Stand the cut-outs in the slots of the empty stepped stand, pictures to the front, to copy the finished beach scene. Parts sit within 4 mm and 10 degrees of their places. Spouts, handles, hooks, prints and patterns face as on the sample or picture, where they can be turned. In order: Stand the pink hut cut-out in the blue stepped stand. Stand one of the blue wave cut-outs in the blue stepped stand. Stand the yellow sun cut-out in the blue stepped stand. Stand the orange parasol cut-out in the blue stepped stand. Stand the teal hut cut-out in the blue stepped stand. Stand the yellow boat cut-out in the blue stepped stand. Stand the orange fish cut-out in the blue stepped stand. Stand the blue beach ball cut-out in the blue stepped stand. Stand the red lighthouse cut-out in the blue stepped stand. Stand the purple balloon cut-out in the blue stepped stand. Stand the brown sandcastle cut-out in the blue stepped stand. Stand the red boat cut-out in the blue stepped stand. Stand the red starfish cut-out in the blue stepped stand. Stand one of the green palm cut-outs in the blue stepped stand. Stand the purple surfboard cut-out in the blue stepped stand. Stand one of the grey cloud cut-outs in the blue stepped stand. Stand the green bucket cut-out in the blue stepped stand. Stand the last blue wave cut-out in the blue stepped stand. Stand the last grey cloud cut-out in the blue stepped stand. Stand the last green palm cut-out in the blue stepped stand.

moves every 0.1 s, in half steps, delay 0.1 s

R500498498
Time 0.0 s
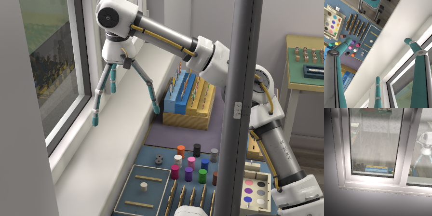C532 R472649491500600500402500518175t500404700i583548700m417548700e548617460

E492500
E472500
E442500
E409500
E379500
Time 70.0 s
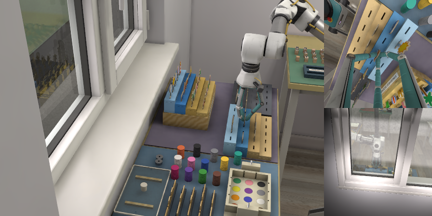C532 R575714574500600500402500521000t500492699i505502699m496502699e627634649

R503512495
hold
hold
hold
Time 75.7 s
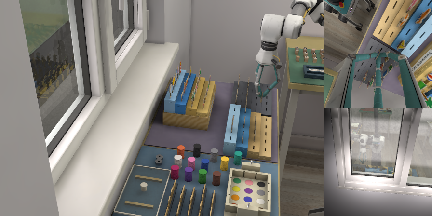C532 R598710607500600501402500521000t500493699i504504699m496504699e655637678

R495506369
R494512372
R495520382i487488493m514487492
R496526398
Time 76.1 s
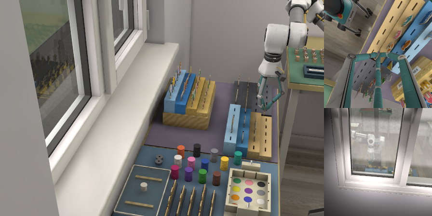C532 R596711585500600501402500521000t500493699i504503699m496503699e641631664

R498532423
R500534449e469510470
R501526472e485506486
R501516489m513486492
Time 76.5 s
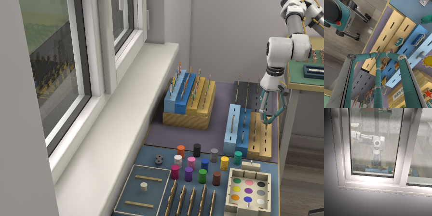C532 R596716570500600501402500521000t500492699i505503699m496503699e632631653

hold
hold
hold
hold
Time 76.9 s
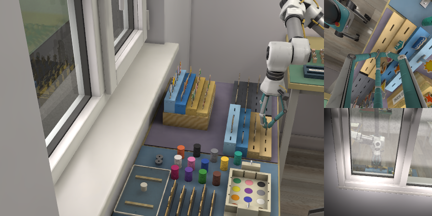C532 R596719569500600500402500521000t500492699i505503699m496503699e631631652

R501502497500502500500i488488493
R501506497
R501512497
R501514497
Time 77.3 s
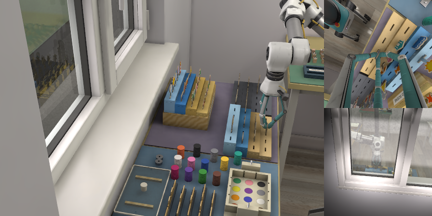C532 R596719569500600500402500522000t500492699i505503699m496503699e631631652

R499518498499502498500
R499518498501502496500i489489494m512485492
R497512499501502496500
hold
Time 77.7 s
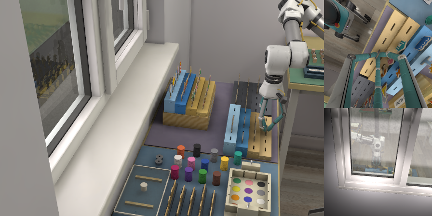C532 R595723569501600500403501523000t500492700i505503699m496502699e630633652

hold
R501500497
hold
Rt500497499i503502499m497502499
hold
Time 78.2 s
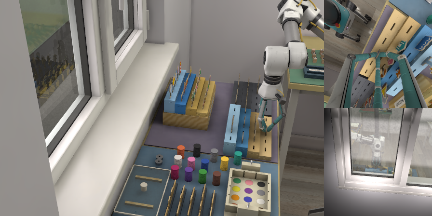C532 R595723569502600500403502523000t500492700i505502699m496502699e629633652

Rt500497499i504502499m497502499
Rt500497499i504502499m496502499
Rt500494500i506503500m494503500
Rt500493501i507504502m493504502
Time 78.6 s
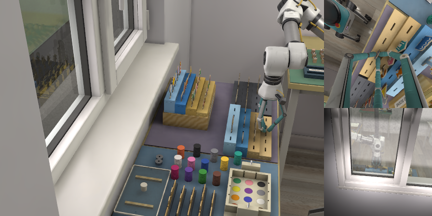C532 R595723569502600500403502523008t500487698i509505697m492505697e629633652

Ri506504502m493504502
hold
hold
hold
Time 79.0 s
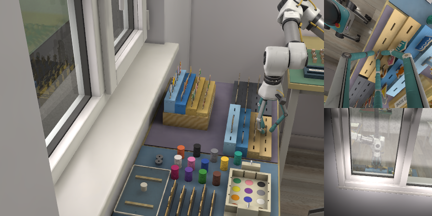C532 R595723569502600500403502523025t500481699i516509699m483509699e629633652

R499478498
R496456501
R497434518
R503428541
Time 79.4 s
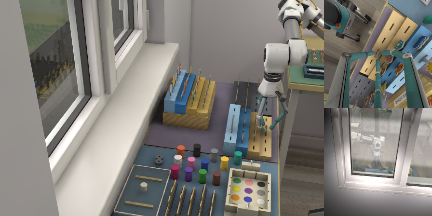C532 R595719570502600500403502523026t500481699i516510699m483510699e630632652

R507432573e553492558
R511442597e567498575
R512456614e574508583
R513468622e576518584
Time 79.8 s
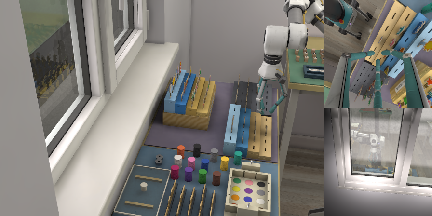C532 R596708583502600500403502523026t500481699i516510699m483510699e638630660

R513480624
R514488626501500502500
R514494626
R513498624e575544568
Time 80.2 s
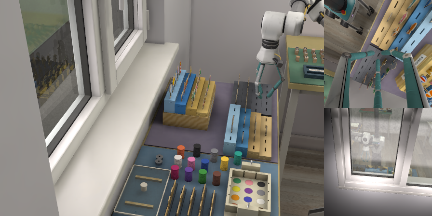C532 R598705604501600499403501523026t500481699i516510699m483510699e652634675

R511502625503498501500e577542561
R513504624
R513508622
R513512618
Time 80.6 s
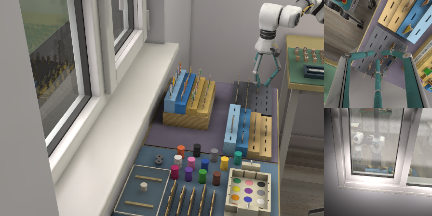C532 R600705627500600499402500522026t500481699i516510699m483510699e666641686

R510518600
R509524579
R505542547e529530518
R502558520
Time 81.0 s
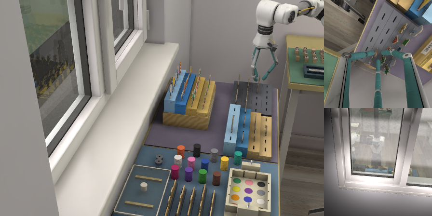C532 R601709644500600499402500522026t500481699i516510699m483510699e676649693

R501560504
R501552497
R501532497
hold
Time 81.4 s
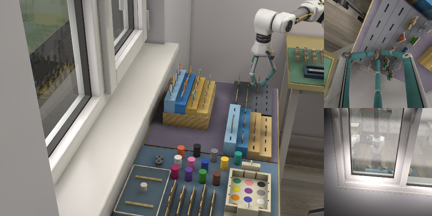C532 R601719646501600500402501522026t500481699i516510699m483510699e678653695

hold
hold
R503502497t500502500i498499500m502499500
R505506496501498502500t500504500i496498500m503498500
Rm503498500
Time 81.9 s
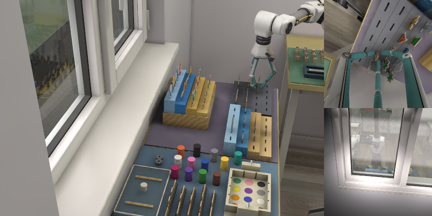C532 R602721645500600500402500522023t500482699i515509699m484509699e678654695

R505502496t500504500i496498500m503498500
Rt500504500i496498500m503498500
R503496495t500504500i496498500m503498500
R501492497t500504500i496498500m503498500
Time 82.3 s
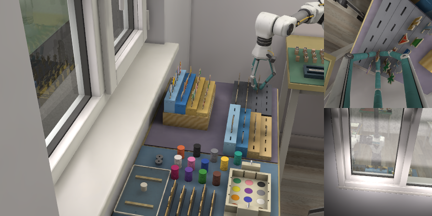C532 R602722645500600500402500521012t500488699i510506699m488506699e679655696

R501484497t500504500i497498500m503498500
R498462494t500504500i497498500m504498500
R494438487t500499500i496497500
R478420465i501500500m504498500
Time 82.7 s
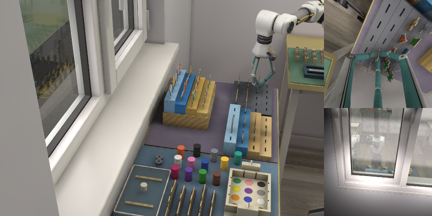C532 R602718645500600500402500521005t500491700i507505700m492505699e679654695

R463416438m504498500e439444463
R444426411m504498500e416438450
R434444395t500502499i496498499m502498499e404440439
R427464387t500508497i489494496m508495496e399454434
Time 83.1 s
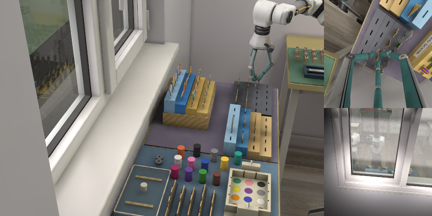C532 R595705635500600500402500521004t500489699i508505700m496503700e670646690

R426480383t500512496i484490493m514492493e397464429
R425492381t500513495i483490492m516491492e395474423
R425502381e400482421
R430510388e407490421
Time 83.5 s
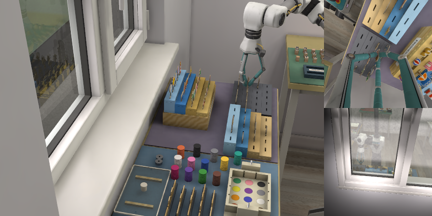C532 R582702615500600501402500521000t500492698i505503699m496502699e652637677

R435514399e417498426
R451520421e440506446
R465524444
R482520470
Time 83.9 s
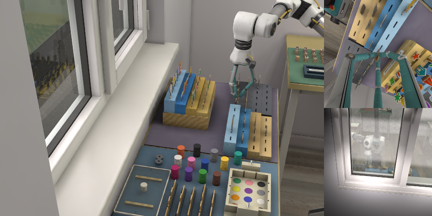C532 R571705599500600501402500521000t500492698i505503699m496503699e637635664

R493514485
hold
hold
hold
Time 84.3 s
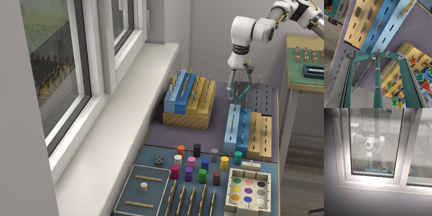C532 R569708596500600500402500521000t500492698i505503699m496503699e634637661

R499502498
R497506499
R497510499
R499514498501498502500
R503516497504494505500
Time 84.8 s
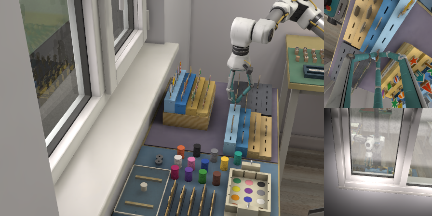C532 R569709596500600500402500521000t500492698i505503699m496503699e634637661

R504516494505492509500
R504510494504492507500
hold
hold
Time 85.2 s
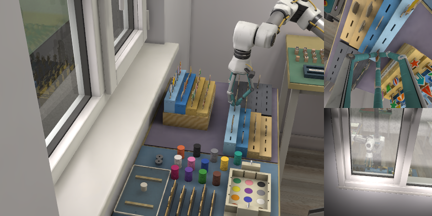C532 R569712596496600502402496518000t500492698i505503699m496503699e634638662

hold
Rt500497499i504502500m496502500
hold
Rt500497499i505502500m496502500
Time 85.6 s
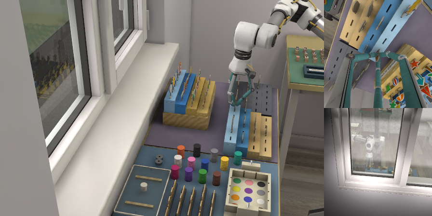C532 R569712596496600502402495517001t500491698i505504699m496503699e634638662

Rt500495499i506503500m495502500
Rt500493501i506503500m495503500
Rt500494503i506503501m494503501
Rt500497502i505503501m494504501
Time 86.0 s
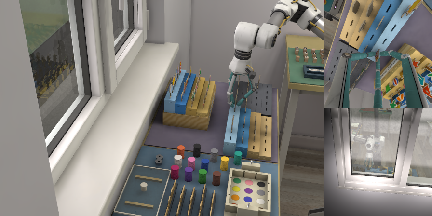C532 R569712596496600502402495517016t500484697i512507699m490506699e634638662

Rt500499501m495503501
Rt500499500
hold
hold
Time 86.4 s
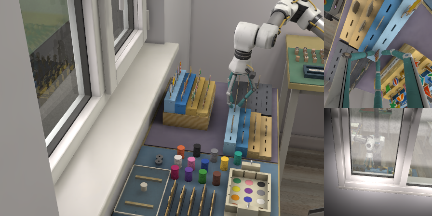C532 R569712596496600502402495517026t500481699i517510699m483510700e634638662

hold
hold
R499474498
R497452499
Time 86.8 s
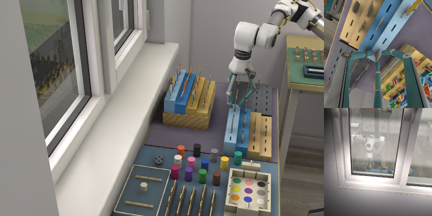C532 R569712596496600502402495517027t500480699i517510700m483510700e634638662

R501432502
R508430512e519474500
R523444539
R541458569499502498500
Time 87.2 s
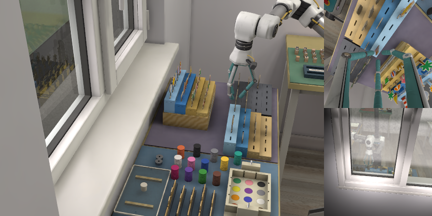C532 R569702597496600502401495517027t500480699i517510700m483510700e636635661

R558472595
R567480608499504498500e581516579
R572486615499504498500e589522580
R572492617499504496500e593528577
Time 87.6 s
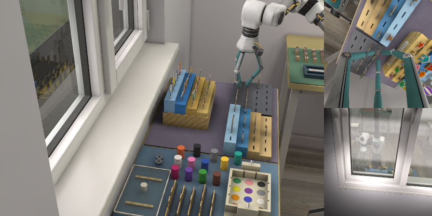C532 R579697614496600502402496518027t500480699i517510700m483510700e647635672

R572498617e593536573
R572504615499502496500e594544568
R571512614499502496500e591548561
R571522614e594552556
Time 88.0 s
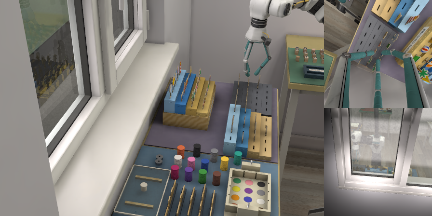C532 R591697634498600500402497520027t500480699i517510700m483510700e664640685

R567536608501504496500
R561548598
R544564570
R527574544
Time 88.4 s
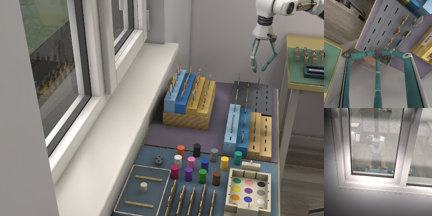C532 R602704653499600500402499521027t500480699i517510700m483510700e681649694

R514570517
R506558504
R501534497500500500500
R501516497
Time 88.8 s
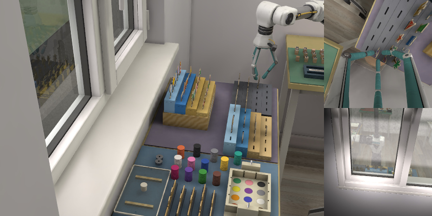C532 R605716657500600500402500522027t500480699i517510700m483510700e686657697

hold
hold
hold
R501502497t500502500i498499500m503498500
R501504497t500504500i496497500m505497500
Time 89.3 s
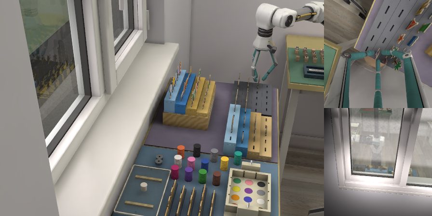C532 R605717657500600500402500522027t500480699i517510700m483510700e686658698

R501504497t500504500i496497500m505497500
Rt500504500i496498500m505497500
Rt500504500i495498500m505497500
Rt500504500i496498500m505497500
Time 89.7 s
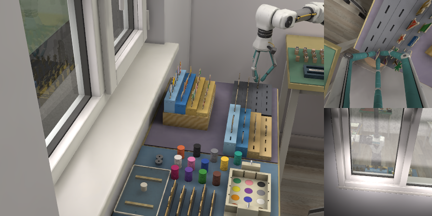C532 R605718657500600500402500522014t500486699i512507700m490506700e686658698

R501492497t500504500i496497500m505497500
R501484497t500504500i496497500m505497500
R501462496t500504500i496498500m504497500e496484495
R498438492t500499500i495497500m500499499e495470491
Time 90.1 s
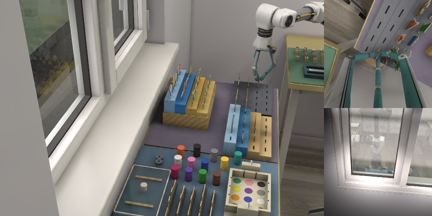C532 R605717657500600500402500522004t500490700i507504700m495503700e686658698

R491410478t500503499i496498499m505497498
R481392462t500508497i491494495m512493495
R469390437t500514495i485491492m518490492
R461398418t500514495i483491492m519489491
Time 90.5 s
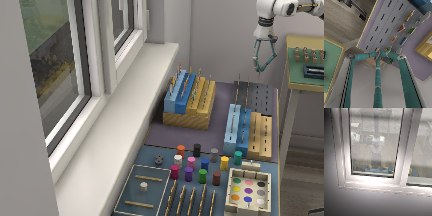C532 R603702653500600500402500522000t500490699i505503699m496502700e683651695

R452418400
R446436392i484491492e416436443
R440456383
R439472379
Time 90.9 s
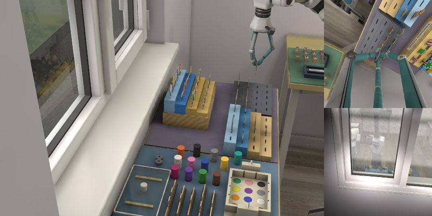C532 R594689637500600500402500522000t500491699i505503699m497502700e670640687

R439486377
R438494375e413468427
R438496375
R438496375
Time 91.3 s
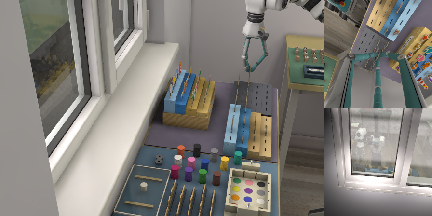C532 R583686616500600500402500522000t500491699i505503699m497502700e654631675

R438498375
R439502379e422488410
R445514390
R455530407
